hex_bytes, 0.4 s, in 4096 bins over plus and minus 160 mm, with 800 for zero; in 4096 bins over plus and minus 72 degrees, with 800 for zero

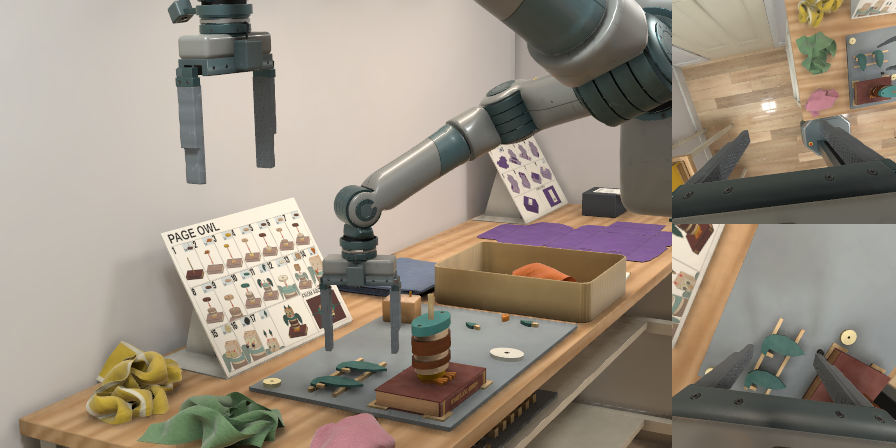R 31 613 1856, 1 100 0, 98 -1 -21, 111. L -137 197 1328, 0 100 0, 55 0 83, 128. Base. Camera 680, -1 20 98, 100 3 0

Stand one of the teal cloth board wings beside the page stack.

8018038D480080080021D800800800800800800000800800800
